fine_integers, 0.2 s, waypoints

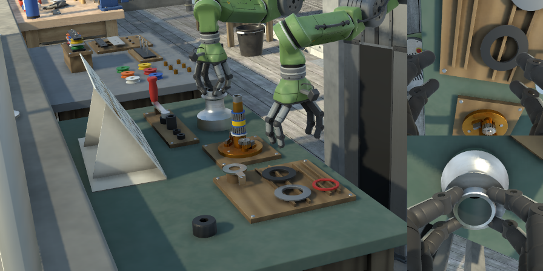R 460 -195 114, 0 0 -100, 21 -98 0, 24, tips 20 -19 145, 18 20 146, -18 21 146, -18 -22 146. L 575 271 110, 0 0 -100, 98 -18 0, 87, tips 19 52 146, 18 -52 147, -18 -52 147, -18 51 147. Base. Camera 1654 1378 686, -55 -76 -34, -79 61 -7
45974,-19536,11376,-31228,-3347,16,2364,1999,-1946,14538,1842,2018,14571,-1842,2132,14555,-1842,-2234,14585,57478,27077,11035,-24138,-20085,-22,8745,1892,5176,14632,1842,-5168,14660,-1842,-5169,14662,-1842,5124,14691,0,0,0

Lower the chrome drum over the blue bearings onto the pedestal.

46066,-19497,12107,-31234,-3347,-9,873,1798,983,12997,1942,-2068,12128,-1742,-2096,12062,-1742,2097,12045,57444,27087,11042,-24137,-20085,-7,8747,1887,5190,14630,1842,-5167,14645,-1842,-5168,14648,-1842,5157,14689,-13,-1,-1
